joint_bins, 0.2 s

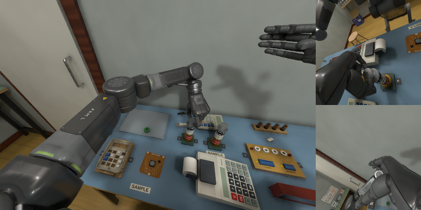R joints 67 42 -18 106 -79 58 -103, 462 -114 505, -19 98 -3, 98 19 -1, 96, tips 15 -12 123, 21 106 124, 4 106 125, -13 107 122, -28 104 102. L joints 92 10 -89 53 126 -97 -101, 496 20 145, 0 -1 -100, 83 56 -1, 14, tips 18 -27 106, 17 -66 108, 7 -45 63, -10 -43 56, -22 -42 51. Torso joints 269. Camera 104 30 567, 70 28 -65, 36 -93 -2

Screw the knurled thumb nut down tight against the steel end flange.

128 128 128 128 128 128 128 255 128 128 128 128 128 128 128 128 128 128 128 128 128 128 128 131 99 120 93 113 86 53 0 128 128 128 128 128 128 128 128 128 128 128 128 128 128 128 128
